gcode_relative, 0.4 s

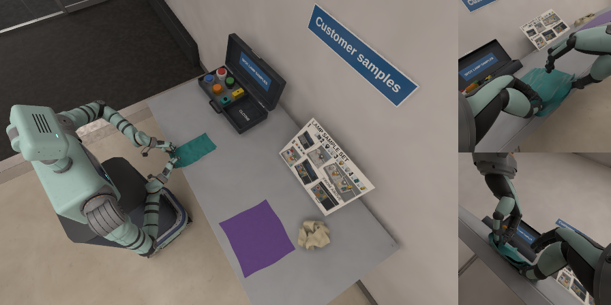R 375 -40 33, 78 24 -58, 58 7 81, 41, tips 13 13 105, 18 67 106, 3 66 105. L 387 32 21, 11 -36 -93, -90 36 -25, 0, tips 13 -37 102, 17 -47 105, 4 -46 104. Base. Camera 287 -636 1207, 27 34 -90, 76 -65 -2

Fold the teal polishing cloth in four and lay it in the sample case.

T1 G91 G1 X7.0 Y-0.8 Z0.3 A0.0 B0.0 C0.0 S29.0
T1 M100 (thumb) 0.1 12.5 -1.0
T1 M100 (index) 0.0 -8.3 -1.0
T1 M100 (middle) 0.0 -5.6 -1.0
